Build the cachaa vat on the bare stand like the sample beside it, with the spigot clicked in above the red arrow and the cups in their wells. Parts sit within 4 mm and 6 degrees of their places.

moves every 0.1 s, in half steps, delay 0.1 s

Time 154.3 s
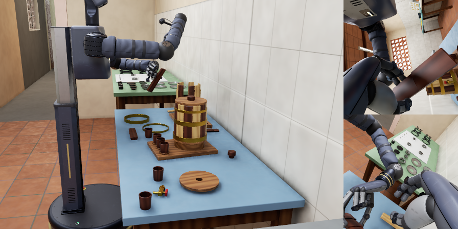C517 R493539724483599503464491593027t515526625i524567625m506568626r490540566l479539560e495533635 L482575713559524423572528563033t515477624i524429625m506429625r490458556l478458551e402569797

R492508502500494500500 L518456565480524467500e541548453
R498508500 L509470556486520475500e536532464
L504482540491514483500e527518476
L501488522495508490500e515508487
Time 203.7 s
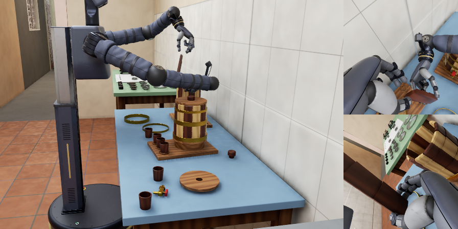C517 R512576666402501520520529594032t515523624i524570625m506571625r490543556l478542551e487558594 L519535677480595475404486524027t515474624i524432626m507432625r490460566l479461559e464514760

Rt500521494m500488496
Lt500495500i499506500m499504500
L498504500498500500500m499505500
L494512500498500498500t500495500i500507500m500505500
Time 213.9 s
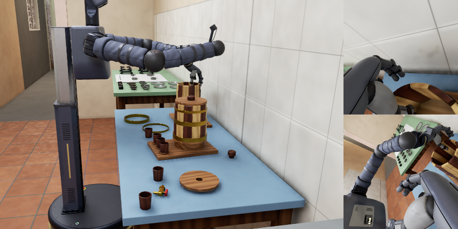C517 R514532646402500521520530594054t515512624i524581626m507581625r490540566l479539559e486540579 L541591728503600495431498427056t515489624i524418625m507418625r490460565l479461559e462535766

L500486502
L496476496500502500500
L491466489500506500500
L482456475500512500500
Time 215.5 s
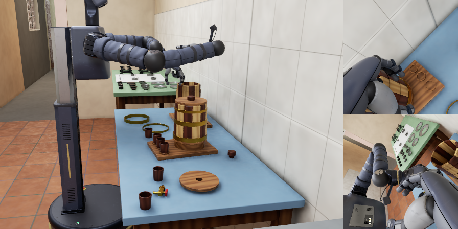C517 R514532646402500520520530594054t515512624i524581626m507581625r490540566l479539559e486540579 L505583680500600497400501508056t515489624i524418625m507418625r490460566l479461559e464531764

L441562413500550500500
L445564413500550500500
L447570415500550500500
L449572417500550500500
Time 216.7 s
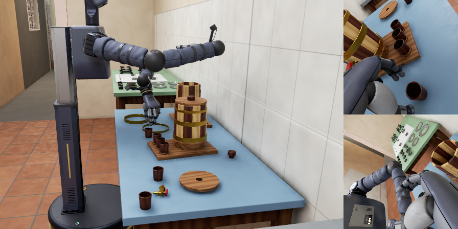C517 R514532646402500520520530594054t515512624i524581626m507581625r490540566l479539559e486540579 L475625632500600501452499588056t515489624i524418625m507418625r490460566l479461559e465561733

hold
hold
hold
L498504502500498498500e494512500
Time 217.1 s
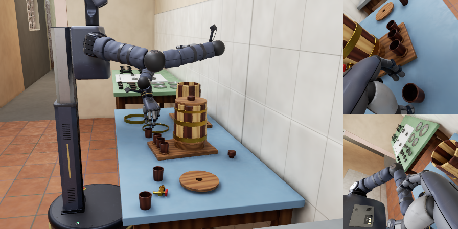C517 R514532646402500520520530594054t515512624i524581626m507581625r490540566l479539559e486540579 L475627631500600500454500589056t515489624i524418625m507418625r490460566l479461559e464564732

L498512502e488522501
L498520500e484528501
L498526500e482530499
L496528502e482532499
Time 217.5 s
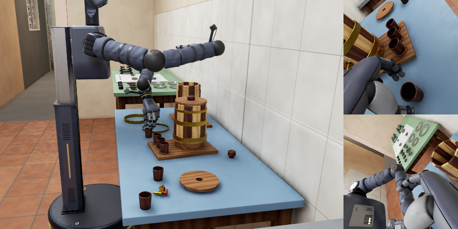C517 R514532646402500521520530594054t515512624i524581626m507581625r490540566l479539559e486540579 L475629631500600500453500588056t515489624i524418625m507418625r490460566l479461559e462568733

L498526502e482530499
L500520500e484526499
L500514500e486520499
L500508500e492512498
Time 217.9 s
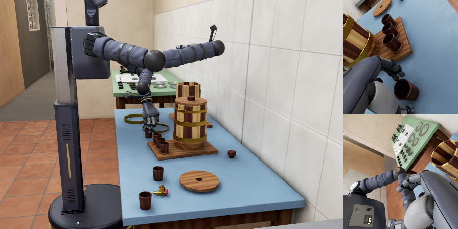C517 R514532646402500521520530594054t515512624i524581626m507581625r490540566l479539559e486540579 L474634631500600500453500588056t515489624i524418625m507418625r490460566l479461559e458574733

hold
L500500500
hold
R498500498t500499500i500501500m500501500 Lt500496500i500504500m500504500
R491500491496504502500 Lt500495500i500505500m500505500
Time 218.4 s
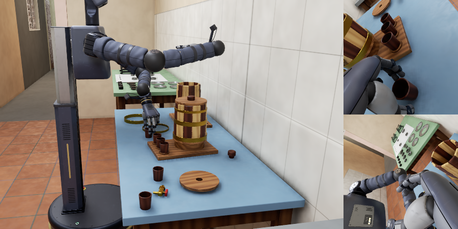C517 R514532646402500520520530594054t515512624i524581626m507581625r490540566l479539559e486540579 L474635631500600500453500588056t515488624i524418625m507418625r490460566l479461559e457575733

R483502477490510505500 Lt500495500i500505500m500505500
R469506458483518509500 Lt500496500i500505500m500505500e496506500
R454510441477526513500 Lt500496500i500505500m500505500e492512500
R439512424471534516500 Lt500496500i500505500m500505500
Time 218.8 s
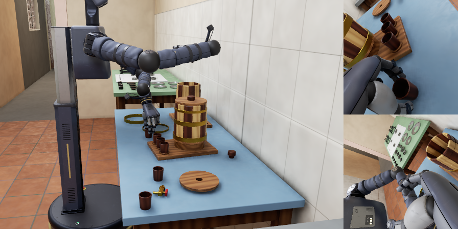C517 R509533640405497530526539588056t515511624i524582626m507582625r490540566l479539559e481540570 L474635631500600500453500588043t515483624i524424625m507425625r490460566l479461559e457576733

R433512414465538518500 Lt500496500i500505500m500505500
R430512408463540520500 Lt500496500i500505500m500505500e494508498
R432516408463540520500 Lt500496500i500505500m500505500
R434518408463540518500 L500498502t500501500i500503500m499500500e488514499
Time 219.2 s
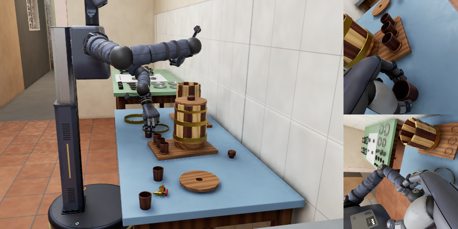C517 R495535623418496557541564565056t515511624i524582626m507582625r490540566l479539559e457534547 L474635631500600500453500588034t515479625i524430626m507430626r490460566l479461559e455577733

R436520408463538518500 L500494502t500492498i499503499m499503498r500500499e486516499
R438520406463538520500 L498488500t501483496i499506498m499507497r500500497l500500498e490512501
R442522405463540520500e375460484 L498478500t502476494i499509497m500510497e496506500
R446526405463540520500 L500470502t502479495i499510498m500510497r500500497l501500497e502498502
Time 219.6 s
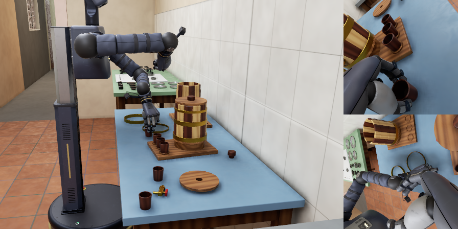C517 R482541601441506581545586526056t515511624i524582626m507582625r490540566l479539559e420521535 L474633631501600500453500588031t515477624i524431625m506431625r490460564l479461558e453580733

R448528405463538520500 L506462504500496500500i498511498m500511497r500500497
R450530407463538520500 L515458511500490500500r500500497l501499498
R456534406463538520500 L523458521500484500500r500500497l500500498
R460538408463538520500 L538460534500476500500
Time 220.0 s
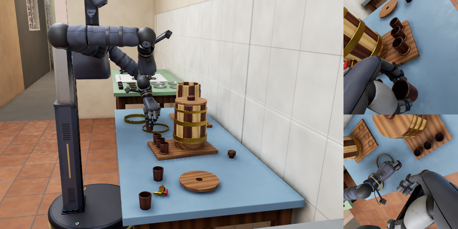C517 R472548581465522591533594490056t515511624i524582626m507582625r490540566l479539559e399512537 L477624634501600500447500585031t515477624i524432626m506431625r490460561l479460555e454578735

R466540408463538520500 L551462541500468500500t501479494i499510497r500499497l500500498
R472544410463540520500 L559470548502462500500e509484523
R479548411463540520500 L563474550502460500500e511478523
R487554415463538520500 L567480552500460500500r499499498l500499498e507484522
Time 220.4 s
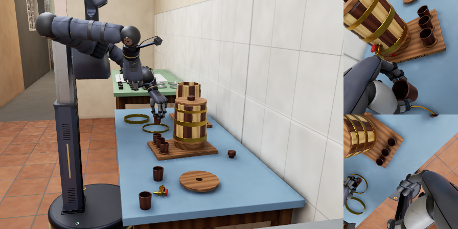C517 R467557563485540590514591462056t515511624i524582626m507582625r490540566l479539559e392506541 L487618642500600501430500571030t515477624i524432625m506431625r490459558l479460553e455576738

R493558416461538520500 L567484552500460500500e503492518
R501562420461540520500 L567490554500460500500e501496514
R507564425463540520500 L567492554500460500500r500498499l500499499e501496510
R514570431463540520500 L567496552500460500500e502496504
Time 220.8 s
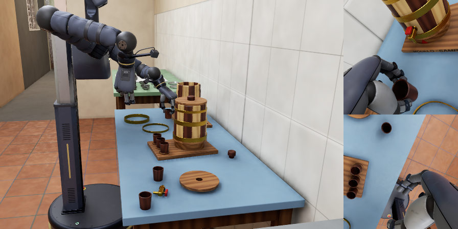C517 R467571545502563578486577438056t515511624i524582626m507582625r490540566l479539559e392500543 L502615654500600500412500547030t515477624i524432625m506431625r490459556l478459551e456574742

R522574435463540520500 L569500552502460498500e504496500
R530576438461540520500 L569502552502460498500e504494496
R537576446461540520500 L569504552500460500500e506494494
R541580453463540520500 L569506550500460500500
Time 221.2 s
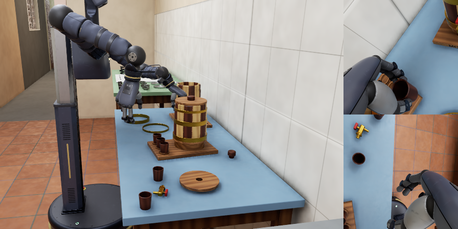C517 R472587530511583555456554428056t515511624i524582626m507582625r490540566l479539559e404499540 L516615665500600500402500519030t515477624i524432625m506431625r490457556l478458551e457573743

R545582457463540518500 L569506552500460500500
R552582463461540518500 L565508548500462500500
R554584469463540520500 L559512544502464498500
R556586473465538520500 L548518535502472498500
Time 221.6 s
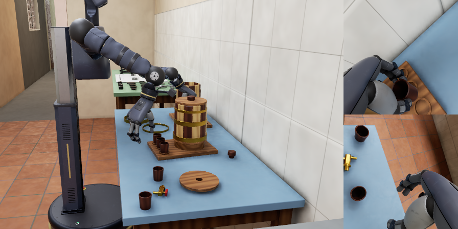C517 R482605520510596527430526434056t515511624i524582626m507582625r490540566l479539559e423511537 L531617676500600500401500490030t515477624i524432625m506431625r490457556l478458551e458572740

R555582479467536518500 L536524528502480500500
R543572487471530514500 L519526515500488500500
R534558492479522509500 L508526507
R520540497486512507500 L502520504
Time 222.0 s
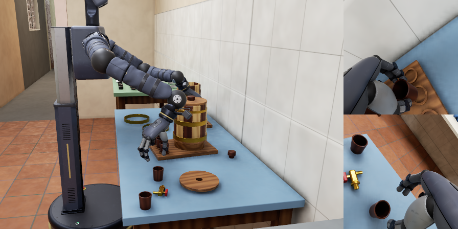C517 R492622514502600504414504450056t515511624i524582626m507582625r490540566l479539559e441537539 L537622681500600501403500477030t515477624i524432625m506431625r490457556l478458551e459572736

R508524500494506502500 L498514500
R502510500498502500500
L498502500
hold
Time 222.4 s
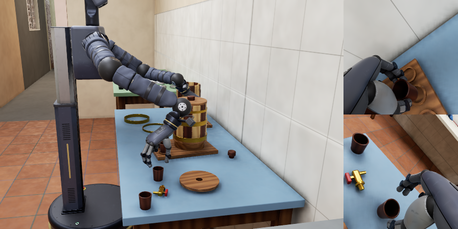C517 R494627514500600500411500453056t515511624i524582626m507582625r490540566l479539559e446545543 L537624681500600501403500477030t515477624i524432625m506431625r490457556l478458551e458573735

hold
hold
R500504502 L500504498e504492502
R500512502 L500510496498500500500e506488502
R500520504 L500516496e504492500
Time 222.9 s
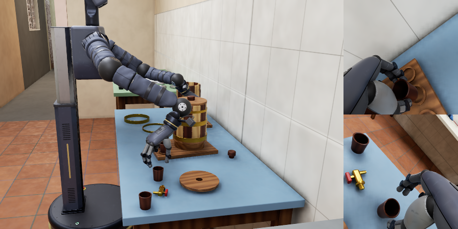C517 R494627514500600500412500453056t515511624i524582626m507582625r490540566l479539559e446545543 L537625681500600501403500477030t515477624i524432625m506431625r490457556l478458551e459572735

R500526504 L502520496e502496498
R498528502 L500520498498500500500e504496498
R498526500 L500516500e504494500
R500520500 L500512502e504494500
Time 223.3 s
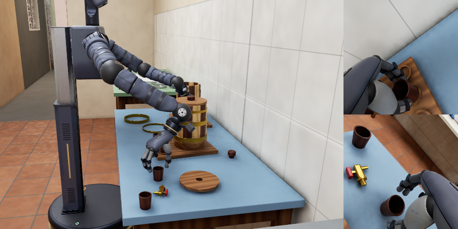C517 R494633514500600500412500453056t515511624i524582626m507582625r490540566l479539559e448548545 L538629680500600499403500477030t515477624i524432625m506431625r490457556l478458551e460571735

R500516502 L500510500e504494500
L500506500e504496500
hold
hold
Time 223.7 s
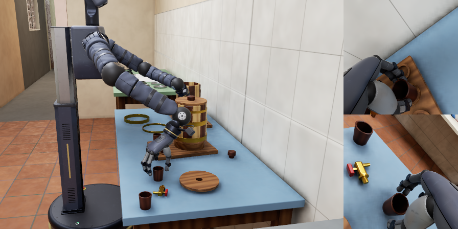C517 R494636514500600500412500453056t515511624i524582626m507582625r490540566l479539559e449550546 L538631680500600499403500477030t515477624i524432625m506431625r490457556l478458551e460570735

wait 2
Rt500504500i500496500m500496500 Lt500485497i498508498m500508497
Rt500505500i500495500m500495500 Lt500495499i499503499m500503499
Rt500505500i500495500m500495500 Lt500501500i500499500m500499500
Rt500504500i500494500m500495500 Lt500502500i501498500m500498500
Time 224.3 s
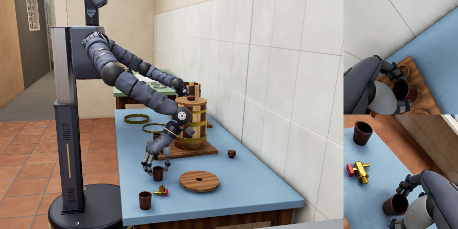C517 R494635514500600500412500453047t515515624i524577626m507577625r490540566l479539559e449550546 L538631680500600499403500477033t515479624i524431625m506431625r490457556l478458551e460570735

Rt500504500i500494500m500495500 Lt500502500i500497500m500497500
Rt500504500i500494500m500495500 Lt500503500i500496500m500496500
Rt500504500i500494500m500495500 Lt500510500i500488500m500489500r500502504l500501504
Rt500504500i500494500m500495500 Lt500508500i500489500r500501504l500501503
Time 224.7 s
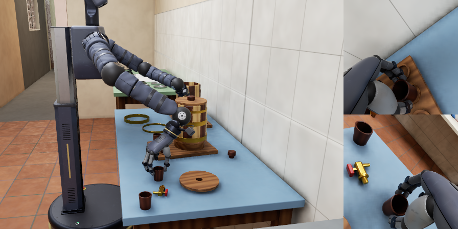C517 R494635514500600500412500453037t515519625i524571626m507572625r490540566l479539559e449550546 L538631680500600499403500477040t515482624i524427625m506427625r490457556l478458551e460570735

Rt500499500i500498499m500495500 Lr500502507l501502506
Rt500499500m500498500 Ll501501503
Rt501510498i499495499m500498499 Lr500500504l500500503
Rt501519496i499491498m500495498r500500497l500500497 Lr500500502l500500502
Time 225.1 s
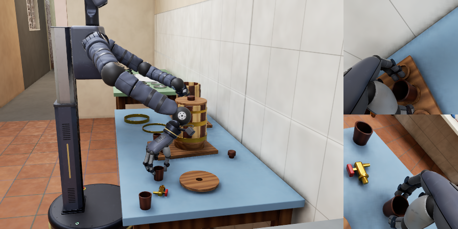C517 R494635514500600500412500453035t515518625i524568625m507568625r490540566l479539559e449550545 L538631680500600499403500477056t515489624i524418625m506418625r490460563l479460557e460570735

Rl501500497 Lr500500502l501501502
Ri499490498m499493498r500500497 Ll501500501
Rr500500497l501501498 Lr500500501l500500501e504490502
Rt502516497l500500498 L500496500r500500501l500500501
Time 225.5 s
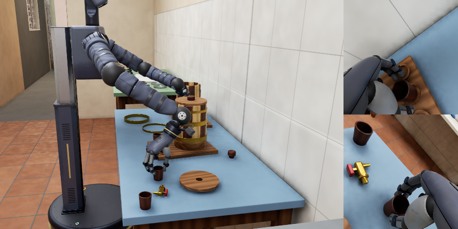C517 R494635514500600500412500453031t515522624i524567625m506569625r490540563l479539556e449550546 L538631680500600499403499477056t515489624i524418625m506418625r490460565l479461559e460570735

Rt502517496r500500497l500500498 L500492502
Rm500493497r500500497l500500498 L498484500
Rt502518496l500501498 L500476500
R500496500i498490497m500492497r500501498l500501498 L500466500
